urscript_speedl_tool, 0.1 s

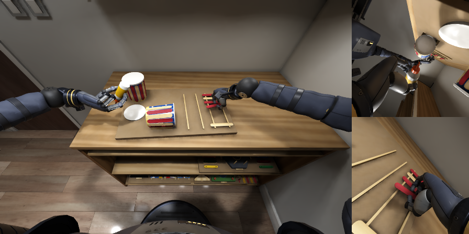R 212 482 482, 0 100 3, -30 -3 95, 4, tips 18 33 106, 18 61 108, 6 43 70, -10 40 62, -21 40 56. L -216 328 399, 77 -15 62, -63 -38 68, 29, tips 15 -23 125, 24 -67 125, 6 -69 126, -10 -43 55, -22 -42 50. Base. Head 1 50. Camera 520, 0 77 64, 100 0 0

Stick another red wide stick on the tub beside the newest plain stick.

speedl(in_tool([0.140, -0.016, -0.162, 0.21, -0.02, 0.08]), a=5) # right
rq_move(255) # right
set_thumb([0.000, 0.000, 0.000]) # right
set_index([0.000, 0.000, 0.000]) # right
set_middle([0.000, 0.000, -0.010]) # right
set_ring([0.000, 0.001, -0.009]) # right
set_little([-0.005, -0.004, -0.013]) # right
speedl(in_tool([0.000, 0.000, 0.000, 0.00, 0.00, 0.00]), a=5) # left
rq_move(216) # left
set_thumb([0.000, 0.000, 0.000]) # left
set_index([0.000, 0.000, 0.000]) # left
set_middle([0.000, 0.000, 0.000]) # left
set_ring([0.000, 0.000, 0.000]) # left
set_little([0.000, 0.000, 0.000]) # left
set_base([0.000, 0.000, 0.00])
set_head([0.00, 0.00])
